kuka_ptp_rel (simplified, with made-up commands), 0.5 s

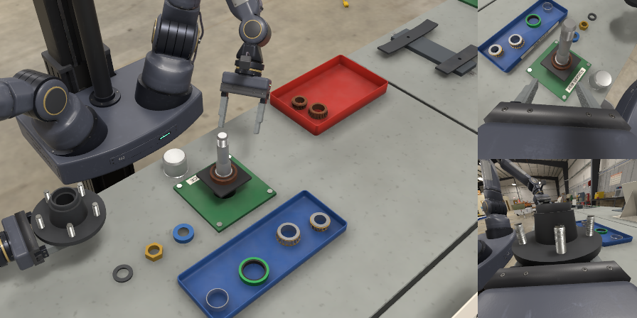R joints 70 44 32 92 35 90 46, 399 -315 114, 17 99 -1, 99 -17 -1, 77. L joints -37 9 -40 124 38 34 89, 419 127 136, 36 -53 -77, -83 -56 0, 76. Torso joints 494. Base. Camera 1170 -498 994, -55 45 -70, 64 76 -1

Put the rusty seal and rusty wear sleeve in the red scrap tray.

R: PTP_REL {A1 0.03, A2 -0.13, A3 0.03, A4 0.19, A5 0.02, A6 -0.09, A7 -0.07}
R: GRIP(67.2)
L: PTP_REL {A1 2.66, A2 15.12, A3 10.91, A4 -5.74, A5 17.02, A6 -6.26, A7 -7.63}
